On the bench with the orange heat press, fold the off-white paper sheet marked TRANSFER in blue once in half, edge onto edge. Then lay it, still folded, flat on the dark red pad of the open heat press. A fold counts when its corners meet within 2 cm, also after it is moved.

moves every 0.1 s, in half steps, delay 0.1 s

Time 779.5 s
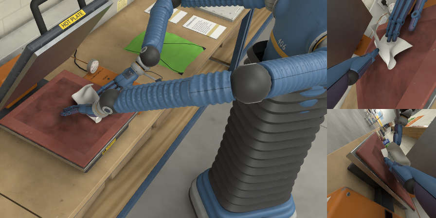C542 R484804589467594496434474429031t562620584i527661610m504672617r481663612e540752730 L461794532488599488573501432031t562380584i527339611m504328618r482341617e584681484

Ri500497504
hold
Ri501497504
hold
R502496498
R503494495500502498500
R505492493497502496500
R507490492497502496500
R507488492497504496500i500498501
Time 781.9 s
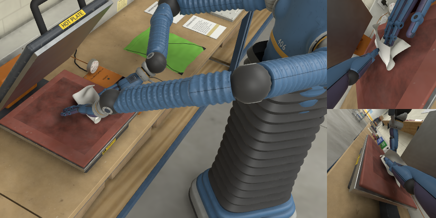C542 R488801578468594491425469442031t562620584i527661611m504672617r481663612e538758720 L461794532488599488573501432031t562380584i527339611m504328618r482341617e584681484

R507498484498504500500
R507496484498504500500e492496479
R505498487500504502500e484476481
R505498487500504502500e477458480
R506500489e480460482
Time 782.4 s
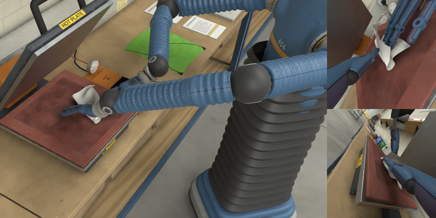C542 R489801573466594492423468445031t562620584i527661611m504672618r481663612e535755714 L461794532488599488573501432031t562380584i527339611m504328618r482341617e584681484

R505502493500502500500e483464489
R504506497e488474490
R502504500e490478492
R502506502e492480493
R500506502e492480493
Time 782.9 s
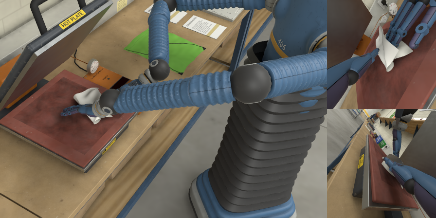C542 R490803572466594493422468446031t562620584i527661611m504672618r481663612e532748713 L461794532488599488573501432031t562380584i527339611m504328618r482341617e584681484

Re494486491 L502496500
R502502500
Ri500499502
hold
hold
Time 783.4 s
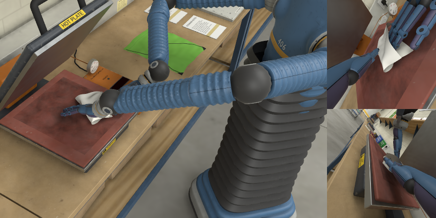C542 R489804572466594492422468446031t562620584i527661611m504672618r481663612e531745712 L461794532488599488573501432031t562380584i527339611m504328618r482341617e584681484

hold
hold
hold
hold
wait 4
R502498500e494488493
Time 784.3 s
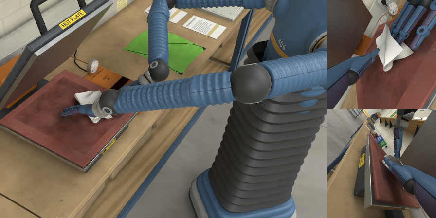C542 R489804572466594493422468446031t562620584i527661611m504672618r481663612e531745712 L461794532488599488573501432031t562380584i527339611m504328618r482341617e584681484

R502500500500500502500e492478489
R502502502502500502500e491478488
R502502502502500502500e492478489
R502504502502500502500e491476488
R500502502i500499500e491476488
